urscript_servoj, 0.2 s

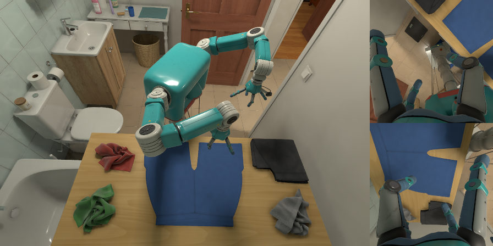R joints 108 82 -80 112 118 -97 -23, 386 -304 1154, 0 0 -100, 24 97 0, 72, tips 0 -46 123, 93 0 111, 0 39 124, -92 0 112. L joints 113 39 -80 88 -64 91 9, 430 49 1139, 0 -2 -100, 44 -90 2, 71, tips 0 46 123, 96 0 109, 0 -38 123, -96 0 108. Torso joints 450. Base. Camera 431 -742 1881, -25 51 -82, 87 49 4
servoj([1.8836, 1.4356, -1.3921, 1.9544, 2.0526, -1.6905, -0.3941]) # right
rq_move(110) # right
set_thumb([0.000, -0.046, 0.123]) # right
set_index([0.093, 0.000, 0.111]) # right
set_middle([0.000, 0.039, 0.124]) # right
set_ring([-0.092, 0.000, 0.112]) # right
servoj([1.9747, 0.6741, -1.3906, 1.5402, -1.1093, 1.5818, 0.1599]) # left
rq_move(112) # left
set_thumb([0.000, 0.046, 0.123]) # left
set_index([0.096, 0.000, 0.109]) # left
set_middle([0.000, -0.038, 0.123]) # left
set_ring([-0.096, 0.000, 0.108]) # left
set_torso([0.450])
set_base([0.000, 0.000, 0.0000])

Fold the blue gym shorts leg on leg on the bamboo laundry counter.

servoj([1.8469, 1.4383, -1.4125, 1.9116, 2.0138, -1.6727, -0.3859]) # right
rq_move(131) # right
set_thumb([0.000, -0.038, 0.123]) # right
set_index([0.096, 0.000, 0.109]) # right
set_middle([0.000, 0.033, 0.123]) # right
set_ring([-0.096, 0.000, 0.108]) # right
servoj([1.9686, 0.6373, -1.4174, 1.5158, -1.1228, 1.5446, 0.2788]) # left
rq_move(135) # left
set_thumb([0.000, 0.037, 0.123]) # left
set_index([0.095, 0.000, 0.109]) # left
set_middle([0.000, -0.033, 0.123]) # left
set_ring([-0.095, 0.000, 0.109]) # left
set_base([0.000, 0.000, -0.0005])
